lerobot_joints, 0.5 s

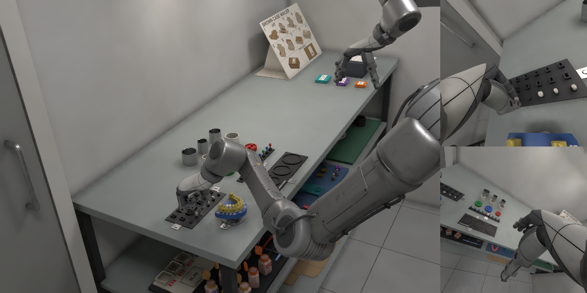R joints 56 77 -45 129 -119 80 -115, 515 -249 308, 0 0 -100, 100 0 0, 104, tips 9 -10 133, 25 112 135, 7 113 135, -11 113 131. L joints 32 15 -28 73 -6 -77 65, 730 237 25, 0 0 -100, -85 -53 0, 1, tips 16 -37 134, 17 -61 136, 7 -47 79, -11 -44 71. Torso joints 861. Base. Camera -137 938 843, 64 -60 -48, -72 -69 -8
{"right_j1.pos": 56.4, "right_j2.pos": 77.3, "right_j3.pos": -44.8, "right_j4.pos": 128.9, "right_j5.pos": -118.7, "right_j6.pos": 79.8, "right_j7.pos": -115.2, "right_grip.pos": 100, "right_thumb_x.pos": 8.8, "right_thumb_y.pos": -10.0, "right_thumb_z.pos": 133.1, "right_index_x.pos": 24.9, "right_index_y.pos": 112.2, "right_index_z.pos": 134.9, "right_middle_x.pos": 6.5, "right_middle_y.pos": 112.7, "right_middle_z.pos": 135.3, "right_ring_x.pos": -11.4, "right_ring_y.pos": 113.1, "right_ring_z.pos": 131.3, "left_j1.pos": 32.0, "left_j2.pos": 14.6, "left_j3.pos": -27.5, "left_j4.pos": 73.3, "left_j5.pos": -5.6, "left_j6.pos": -77.5, "left_j7.pos": 64.9, "left_grip.pos": 1, "left_thumb_x.pos": 16.2, "left_thumb_y.pos": -36.6, "left_thumb_z.pos": 134.5, "left_index_x.pos": 17.2, "left_index_y.pos": -61.1, "left_index_z.pos": 135.6, "left_middle_x.pos": 7.0, "left_middle_y.pos": -47.1, "left_middle_z.pos": 79.3, "left_ring_x.pos": -10.5, "left_ring_y.pos": -43.5, "left_ring_z.pos": 70.6, "t1.pos": 861.3, "forward.pos": 0.0, "left.pos": 0.0, "turn_left.pos": 0.0}

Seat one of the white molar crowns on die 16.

{"right_j1.pos": 56.4, "right_j2.pos": 77.3, "right_j3.pos": -44.8, "right_j4.pos": 129.0, "right_j5.pos": -118.7, "right_j6.pos": 79.8, "right_j7.pos": -115.2, "right_grip.pos": 100, "right_thumb_x.pos": 8.8, "right_thumb_y.pos": -9.9, "right_thumb_z.pos": 133.1, "right_index_x.pos": 24.9, "right_index_y.pos": 112.2, "right_index_z.pos": 134.9, "right_middle_x.pos": 6.5, "right_middle_y.pos": 112.7, "right_middle_z.pos": 135.4, "right_ring_x.pos": -11.4, "right_ring_y.pos": 113.0, "right_ring_z.pos": 131.4, "left_j1.pos": 31.9, "left_j2.pos": 15.9, "left_j3.pos": -27.1, "left_j4.pos": 77.4, "left_j5.pos": -3.3, "left_j6.pos": -78.8, "left_j7.pos": 60.7, "left_grip.pos": 0, "left_thumb_x.pos": 15.9, "left_thumb_y.pos": -38.2, "left_thumb_z.pos": 134.0, "left_index_x.pos": 17.1, "left_index_y.pos": -60.2, "left_index_z.pos": 134.9, "left_middle_x.pos": 7.1, "left_middle_y.pos": -47.2, "left_middle_z.pos": 77.3, "left_ring_x.pos": -10.5, "left_ring_y.pos": -43.5, "left_ring_z.pos": 68.5, "t1.pos": 861.3, "forward.pos": 0.0, "left.pos": 0.1, "turn_left.pos": 0.0}
